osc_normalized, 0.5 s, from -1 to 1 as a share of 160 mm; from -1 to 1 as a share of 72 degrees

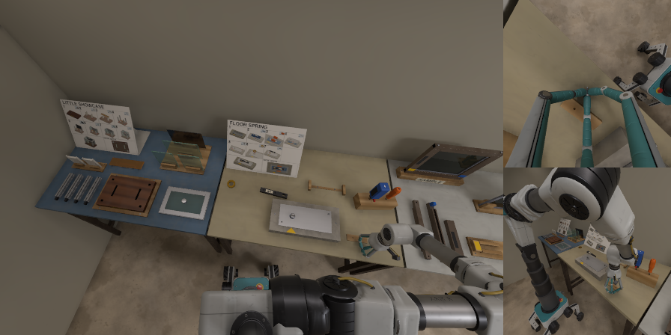R 241 -559 11, 0 0 -100, -5 100 0, 4, tips 0 -8 199, 7 4 199, -8 5 199. Base. Camera 46 -13 1160, 50 0 -87, -1 -100 -1

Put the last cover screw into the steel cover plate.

[0.013, 0.048, 0.157, 0.015, 0.008, 0.028, 0.99, 0.000, 0.000, 0.000, 0.000, 0.000, 0.000, 0.000, 0.000, 0.000, 0.000, 0.000, 0.000]
